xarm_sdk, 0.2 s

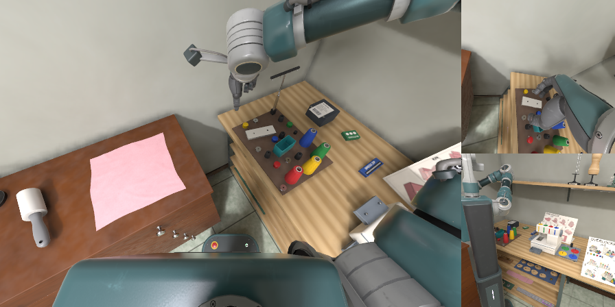R 510 -22 355, 0 0 -100, 100 -5 0, 45, tips 15 17 124, 24 77 125, 6 77 125, -10 40 67, -22 39 59. Base. Head 0 59. Camera 122 -2 677, 52 0 -86, 0 -100 0
arm.set_servo_cartesian([510.1, -21.9, 355.3, -179.9, 0.1, 87.0])
arm.set_gripper_position(402)
arm.move_thumb(15.1, 16.7, 124.0)
arm.move_index(23.7, 77.1, 125.1)
arm.move_middle(6.5, 77.0, 124.8)
arm.move_ring(-9.8, 40.1, 66.6)
arm.move_little(-21.7, 38.9, 59.1)
base.move(0.0, 0.0, 0.0)
head.move(-0.1, 58.8)

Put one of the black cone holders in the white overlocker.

arm.set_servo_cartesian([509.7, -22.3, 354.1, -179.9, 0.1, 87.0])
arm.set_gripper_position(406)
arm.move_thumb(15.3, 16.4, 124.0)
arm.move_index(23.7, 77.3, 125.1)
arm.move_middle(6.5, 77.2, 124.9)
arm.move_ring(-9.7, 40.2, 65.9)
arm.move_little(-21.5, 38.9, 59.1)
base.move(0.1, 0.1, 0.0)
